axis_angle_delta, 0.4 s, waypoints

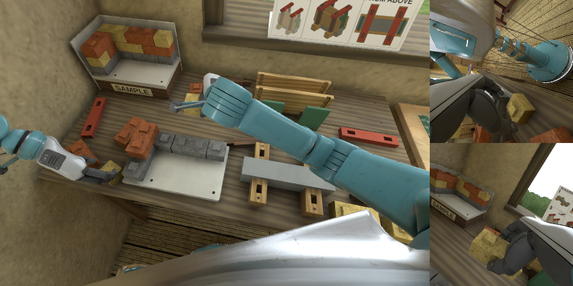R 512 -77 149, 30 18 -94, 91 -35 22, 47, tips 15 14 124, 21 77 125, 4 77 125. L 420 233 68, 31 -33 -89, 73 69 0, 64, tips 15 -7 124, 21 -86 125, 4 -86 125. Base. Camera 130 -16 547, 52 -12 -84, -23 -97 0

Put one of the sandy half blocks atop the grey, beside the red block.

right position: -3.4 8.5 -3.0; rotation: -0.04 -0.01 -1.00 3.3; gripper: 3.2; thumb: 0.5 3.8 -1.1; index: -0.1 -2.5 -0.6; middle: 0.0 -1.3 -0.4
left position: 0.0 0.0 0.0; rotation: -0.92 -0.40 0.00 0.1; gripper: 6.4; thumb: 0.0 0.1 0.0; index: 0.0 0.0 0.0; middle: 0.0 0.0 0.0
